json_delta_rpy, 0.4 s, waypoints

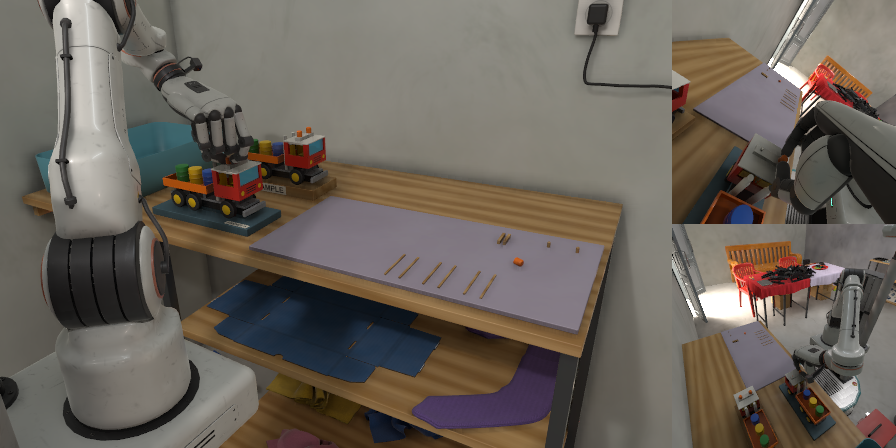R 509 233 136, 3 -14 -99, 1 -99 14, 1, tips 24 51 154, 26 83 157, 9 64 89, -14 61 80, -31 60 72. Base. Camera -258 -545 465, 76 51 -40, 55 -84 -3

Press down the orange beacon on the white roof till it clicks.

{"arm": {"position": {"x": -0.8, "y": 0.1, "z": 6.5}, "rotation": {"roll": 4.2, "pitch": 0.7, "yaw": -2.5}, "grip": 0.05, "thumb": {"thumb_x": 0.0, "thumb_y": -3.9, "thumb_z": 0.0}, "index": {"index_x": 0.0, "index_y": 4.6, "index_z": -0.1}, "middle": {"middle_x": 0.0, "middle_y": -1.0, "middle_z": 6.0}, "ring": {"ring_x": 0.0, "ring_y": -1.0, "ring_z": 2.0}, "little": {"little_x": 1.0, "little_y": -3.0, "little_z": 3.0}}, "base": {"forward": 0.0, "left": -0.2, "turn_left": 0.0}}
